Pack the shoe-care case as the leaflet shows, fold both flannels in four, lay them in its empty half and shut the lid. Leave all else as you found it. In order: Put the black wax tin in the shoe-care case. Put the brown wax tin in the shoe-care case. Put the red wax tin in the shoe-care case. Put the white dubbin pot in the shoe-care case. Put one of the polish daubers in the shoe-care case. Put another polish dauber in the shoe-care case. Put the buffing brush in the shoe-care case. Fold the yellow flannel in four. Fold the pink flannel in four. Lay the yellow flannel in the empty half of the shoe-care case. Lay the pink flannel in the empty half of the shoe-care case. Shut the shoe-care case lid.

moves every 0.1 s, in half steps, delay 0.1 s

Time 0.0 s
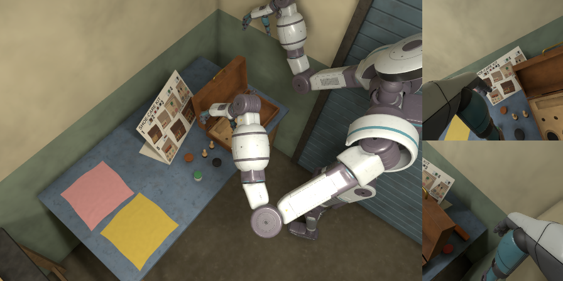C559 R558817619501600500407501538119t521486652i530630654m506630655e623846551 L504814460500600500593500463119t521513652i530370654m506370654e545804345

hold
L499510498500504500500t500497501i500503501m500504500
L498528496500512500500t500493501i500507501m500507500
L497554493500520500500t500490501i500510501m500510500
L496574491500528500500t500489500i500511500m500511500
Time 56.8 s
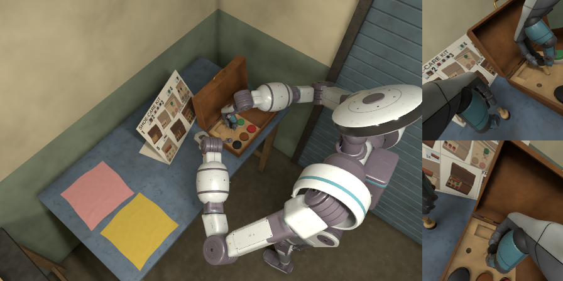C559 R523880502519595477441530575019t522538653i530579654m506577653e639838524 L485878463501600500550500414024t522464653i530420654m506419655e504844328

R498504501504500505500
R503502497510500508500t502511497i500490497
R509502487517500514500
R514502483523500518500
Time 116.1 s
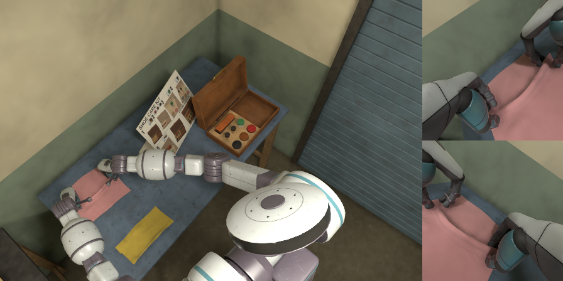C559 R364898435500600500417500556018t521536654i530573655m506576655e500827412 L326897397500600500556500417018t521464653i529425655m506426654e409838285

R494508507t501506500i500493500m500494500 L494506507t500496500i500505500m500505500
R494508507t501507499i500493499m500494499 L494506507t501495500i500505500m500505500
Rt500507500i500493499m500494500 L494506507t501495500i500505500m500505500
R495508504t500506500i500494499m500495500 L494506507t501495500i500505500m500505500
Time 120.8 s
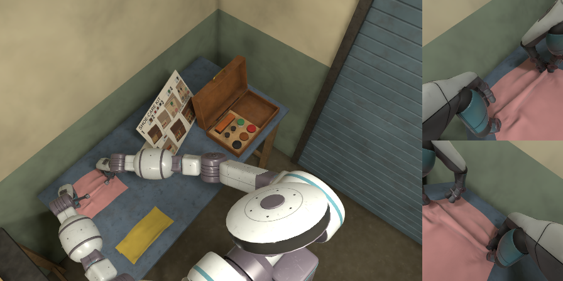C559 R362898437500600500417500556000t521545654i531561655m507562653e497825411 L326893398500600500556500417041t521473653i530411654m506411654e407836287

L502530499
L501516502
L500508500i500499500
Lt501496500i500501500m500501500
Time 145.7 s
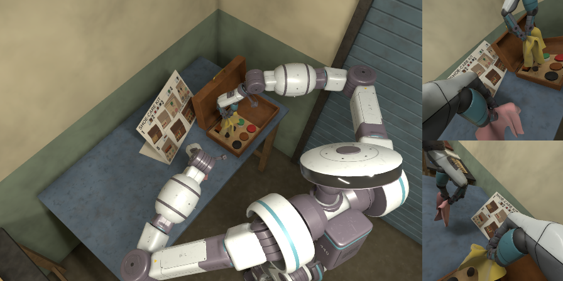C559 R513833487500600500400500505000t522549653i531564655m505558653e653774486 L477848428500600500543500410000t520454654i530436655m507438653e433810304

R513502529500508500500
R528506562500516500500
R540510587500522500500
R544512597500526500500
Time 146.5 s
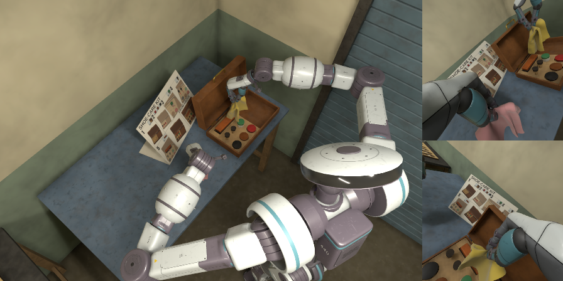C559 R526837517500600499405500532000t522549653i531564655m505558653e661774485 L478848428500600500543500410000t520454654i530436655m507438653e433810304

R544524601503530501500e515506495
R548532597503530501500e514508496
R552540591502528499500e514512496
R553540583502526499500e511514495
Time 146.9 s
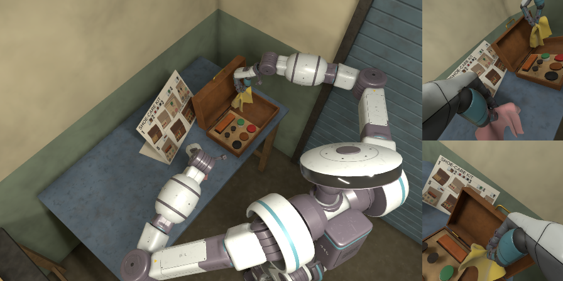C559 R536843537500600499414500551000t522549653i531564655m505558653e664776484 L478848428500600500543500410000t520454654i530436655m507438653e433810304

R547538569502524499500e511514495
R537532552503518501500e507510497
R521520528503510501500
hold
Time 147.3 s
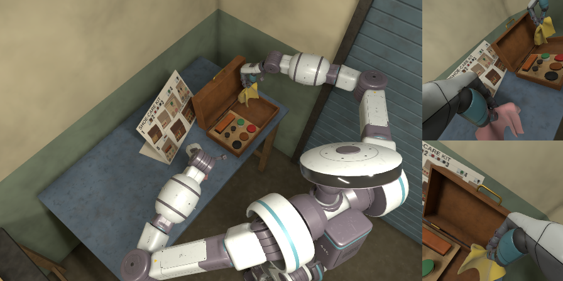C559 R545850551500600499423500564000t522549653i531564655m505558653e666778483 L478848428500600500543500410000t520454654i530436655m507438653e433810304

hold
hold
hold
hold
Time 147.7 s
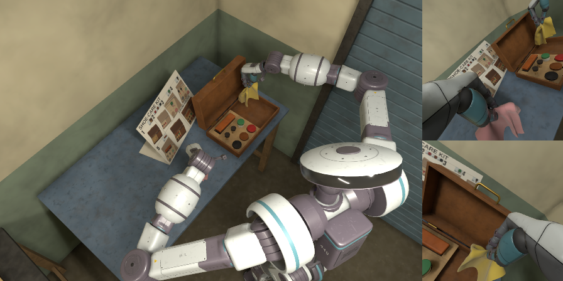C559 R545850551500600500423500564000t522549653i531564655m505558653e667779483 L478848428500600500543500410000t520454654i530436655m507438653e433810304

hold
R498528501
R499558503
R504584500
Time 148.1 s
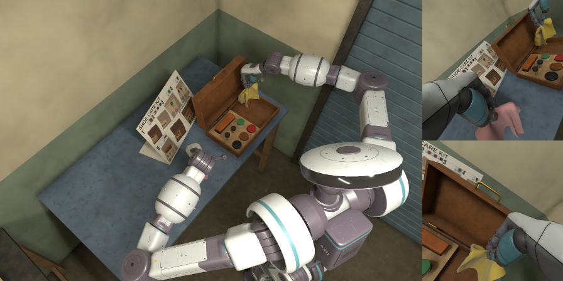C559 R545854551500600500423500564000t522549653i531564655m505558653e666779483 L478848428500600500543500410000t520454654i530436655m507438653e433810304

R510582498500502500500
R521572484e513524490
R533558472e529516487
R541546468e539512484
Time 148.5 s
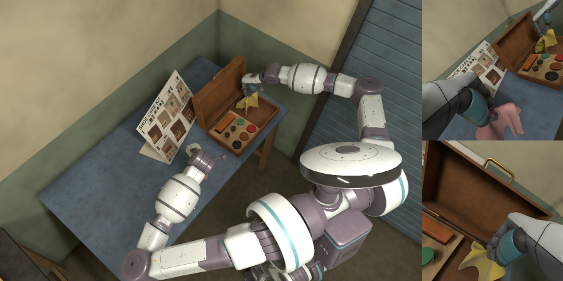C559 R548870549500600500424500564000t522549653i531564655m505558653e666787481 L477848428500600500543500410000t520454654i530436655m507438653e433810304

R542550466
R540550467
R541550468
R540550467
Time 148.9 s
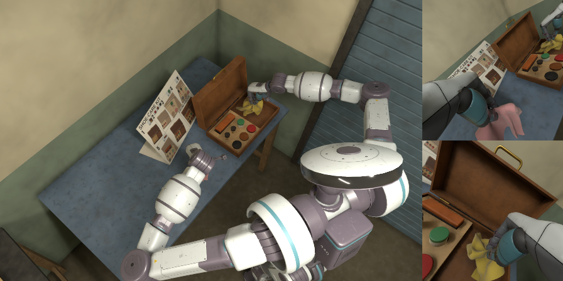C559 R557880542500600500424500564000t522549653i531564655m505558653e674790478 L478848428500600500543500410000t520454654i530436655m507438653e433810304

R540548467
R538544467
R536542473
R528538479
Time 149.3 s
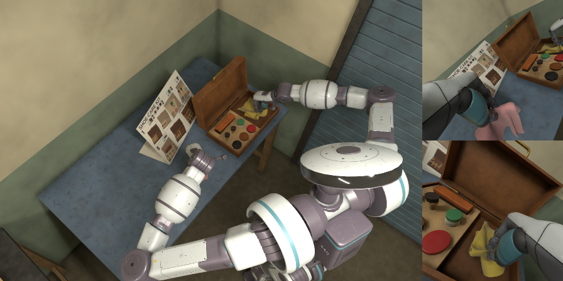C559 R564889536500600500424500564000t522549653i531564655m505558653e681793474 L478848428500600500543500410000t520454654i530436655m507438653e433810304

R518532485e511504495
R509518491
hold
hold
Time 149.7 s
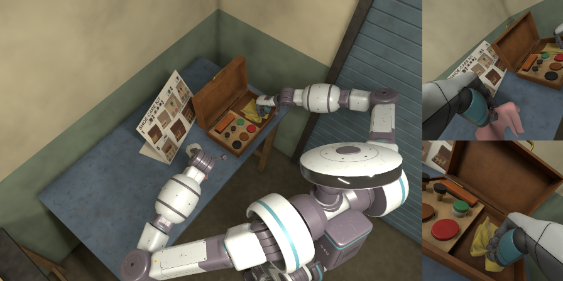C559 R568894532500600500423499564000t522549653i531564655m505558653e684794472 L478848428500600500543500410000t520454654i530436655m507438653e433810304

hold
hold
hold
hold
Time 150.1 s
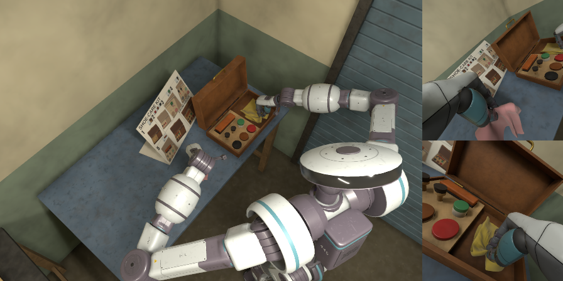C559 R568894532500600500423500564000t522549653i531564655m505558653e685794472 L478848428500600500543500410000t520454654i530436655m507438653e433810304

hold
hold
hold
hold
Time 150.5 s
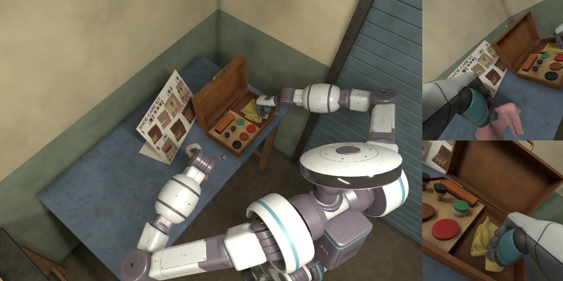C559 R568894532500600500423500564000t522549653i531564655m505558653e684794472 L478848428500600500543500410000t520454654i530436655m507438653e433810304

hold
hold
hold
hold
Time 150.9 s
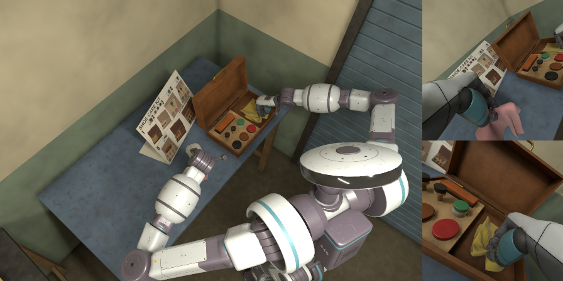C559 R568894532500600500423500564000t522549653i531564655m505558653e684794472 L478848428500600500543500410000t520454654i530436655m507438653e433810304

hold
hold
hold
hold
hold
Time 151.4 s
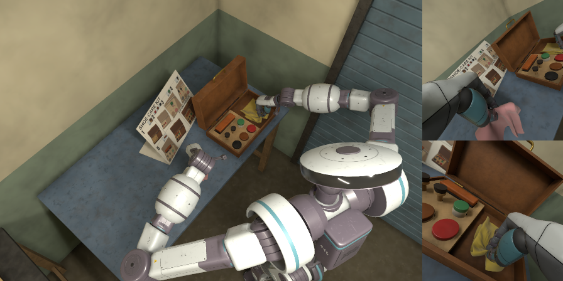C559 R568894532500600500423500564000t522549653i531564655m505558653e685794472 L478848428500600500543500410000t520454654i530436655m507438653e433810304

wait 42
Rt502521491i498486494m501500499
Rt500500497i499508500m501513501
Rt499484500i499518500m500521502
Rt499480500i499520500m500525502
Rt500480502i499521499m501521501
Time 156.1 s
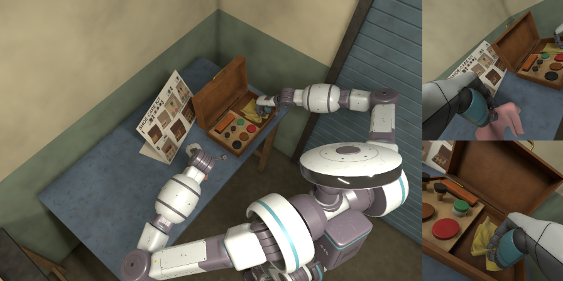C559 R568895532500600500424500564001t522547651i530569655m505568653e685795472 L478848428500600500543500410000t520454654i530436655m507438653e433810304

Ri499516499m502516500
Rt500498500i499511498m502510499
R498498501t500501500i500506499 L502500504
R500476500t500502500i500502500m500502500 L510494526500498500500
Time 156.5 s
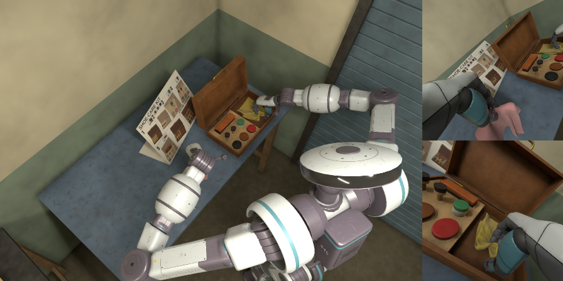C559 R568895532500600500424500564042t522528653i529591653m507591654e684795472 L478848428500600500543500410000t520454654i530436655m507438653e433810304

R501448502i500500501m500499501 L520486554
R509424509i500495501m499495501 L530480581500496500500
R519414518498502501500i501493501m499494500 L537478595498494501500
R534416531498510501500m499495500 L542476602498494501500
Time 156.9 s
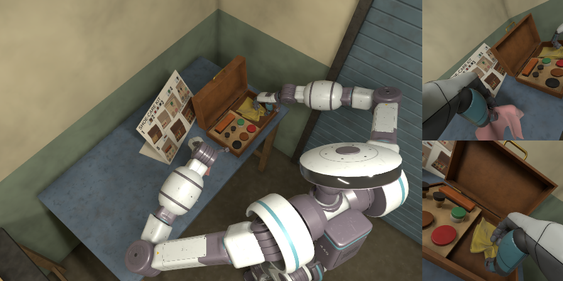C559 R568885533500600501424500564041t522530653i529592654m507591654e687791472 L481845438501600500544500410000t520454654i530436655m507438653e435817317

R543420542500520500500e528460494 L544476601501496502500e534526629
R551426549499524498500 L544478601501496502500e536516622
R554428550499522498500 L543480599501494502500e541510620
R554430550500522500500 L545482600500488500500e548508621
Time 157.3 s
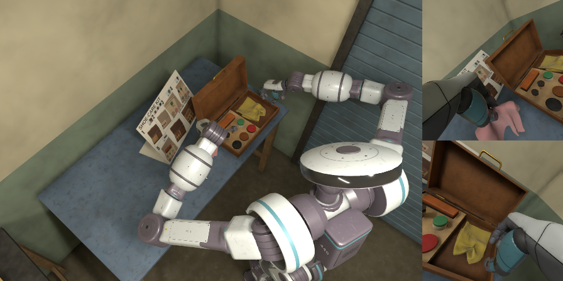C559 R577868541500600500432500573036t522530653i530586654m506586654e693782471 L490840459500600500548500412000t520454654i530436655m507438653e442823345

R554430550500522500500 L545484600500484500500e554506620
R554428552500520500500 L548484601503482501500e559500616
R554430552500520500500 L549486599503480501500e564496612
R551430549500520500500 L549486599501480502500e567490608
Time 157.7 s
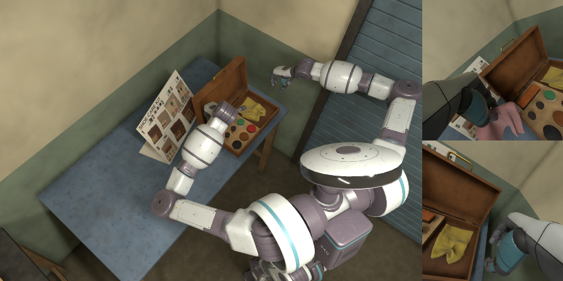C559 R588853552500600500444500583036t522530653i530586654m506586654e699776469 L499837480501600499556499417000t520454654i530436655m507438653e453824370

R547436545499520498500 L551490598501482502500e570486602
R538452535499516498500 L554498599501482502500e574484596
R524466524500510500500 L555504598503480501500e575480589
R512486512 L556510595503482501500e562460584
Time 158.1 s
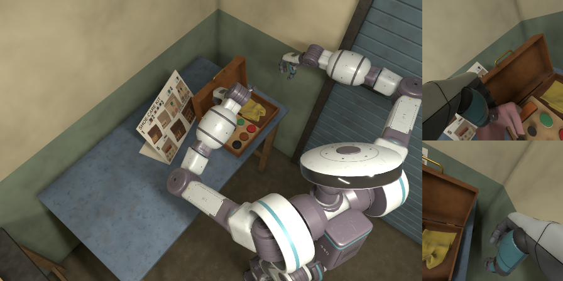C559 R598839561500600500456500590036t522530653i530586654m506586654e701772468 L510835501500600499567499426000t520454654i530436655m507438653e468821392

L557514593503486501500e561454578
L557518593503490501500e570466572
L560526589e580480565
L562530588502498499500e584482559
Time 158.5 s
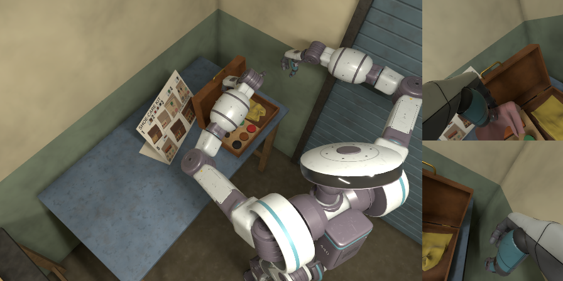C559 R600837563499600500457500590036t522530653i530586654m506586654e701771467 L522837521500600499575499434000t520454654i530436655m507437653e483813409

L564530587503498501500e587476555
L565536585503498501500e579456554
L562544579503498501500e570438554
L550534567e558432546
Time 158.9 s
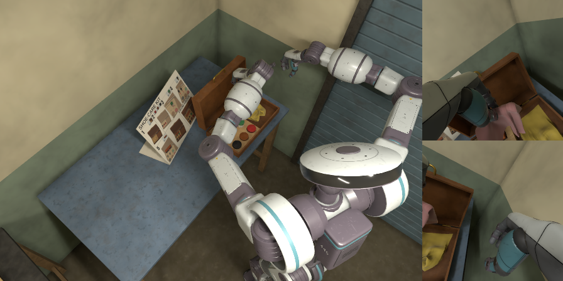C559 R600838562500600500457500590036t522530653i530586654m506586654e701771468 L536844539500600498576499435000t520454654i530436655m507437653e501807422

L538526551504498498500e548442533
L519518528e525468517
hold
hold
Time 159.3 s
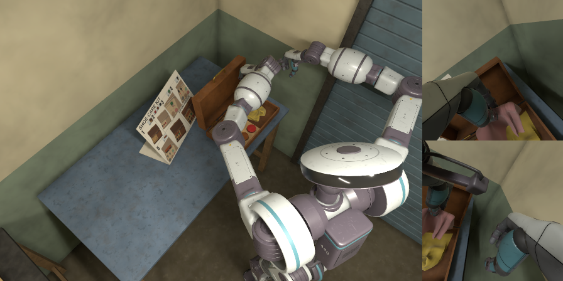C559 R600838563499600500457500590036t522530653i530586654m506586654e701771467 L544849550499600499577500436000t519454654i530436655m507437653e513794430

hold
hold
hold
R503502501 L503502501
